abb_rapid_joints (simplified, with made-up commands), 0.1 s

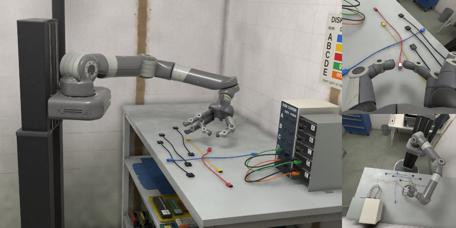R joints -58 93 -81 70 4 110 153, 610 66 69, -27 -73 -63, -95 31 5, 17, tips 0 -21 158, 30 122 159, 0 19 160, -30 123 159. Torso joints 772. Base. Camera 432 -1663 613, 0 97 -26, 100 2 5
MoveAbsJ [-58.1,93.2,-80.9,69.7,4.4,110.1,153.4], v10, fine, tool0;
g_MoveTo 17.1;
Set_thumb [0.0,-21.3,157.6];
Set_index [30.3,122.4,159.1];
Set_middle [0.0,19.1,160.3];
Set_ring [-30.3,122.6,158.9];
Set_torso [772.5];
Set_base [0.0,0.0,0.0];

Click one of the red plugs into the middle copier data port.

MoveAbsJ [-59.1,87.6,-80.1,79.3,16.9,101.7,151.6], v400, fine, tool0;
g_MoveTo 17.3;
Set_thumb [0.0,-21.5,157.7];
Set_index [30.3,125.1,156.5];
Set_middle [0.0,19.3,160.4];
Set_ring [-30.3,124.8,156.5];
Set_base [0.1,0.0,0.0];
